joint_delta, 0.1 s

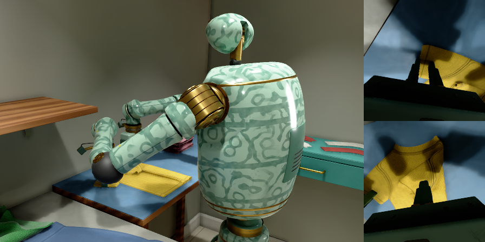R joints 81 9 -85 75 105 -105 -81, 517 -11 50, 1 0 -100, 1 -100 0, 0. L joints 54 30 -54 94 96 -124 -56, 498 174 15, 0 -1 -100, 54 -84 1, 21. Torso joints 298. Base. Camera -347 1035 566, 50 -83 -25, -85 -52 4

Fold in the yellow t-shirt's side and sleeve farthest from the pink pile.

R500499500499500500500500 L498500500498497503497500 B500500500
